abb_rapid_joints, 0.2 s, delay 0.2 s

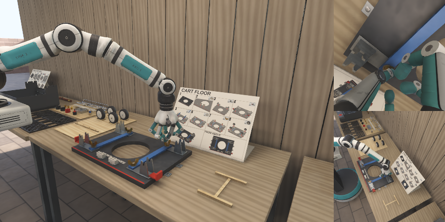R joints 44 60 63 0 57 -122, 555 -481 67, 0 -1 -100, 21 98 -1, 26, tips 0 9 141, 26 -8 108, 16 22 109, -16 22 108, -26 -8 109. Torso joints 693. Base. Camera -151 -1007 464, 77 57 -28, 60 -80 1
MoveAbsJ [44.0,59.9,62.6,-0.5,57.0,-121.5], vmax, fine, tool0;
g_MoveTo 25.9;
Set_thumb [0.0,8.7,141.0];
Set_index [25.7,-8.5,108.3];
Set_middle [15.9,21.9,108.5];
Set_ring [-15.8,22.0,108.4];
Set_little [-25.6,-8.5,108.6];
Set_torso [692.5];
Set_base [0.0,0.0,0.0];

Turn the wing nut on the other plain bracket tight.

MoveAbsJ [42.2,54.4,68.5,-0.1,57.3,-105.9], vmax, fine, tool0;
g_MoveTo 26.5;
Set_thumb [0.0,7.8,142.1];
Set_index [26.1,-8.8,107.8];
Set_middle [16.0,22.0,108.5];
Set_ring [-15.8,22.1,108.3];
Set_little [-25.3,-8.3,109.1];
Set_base [0.0,0.1,0.1];
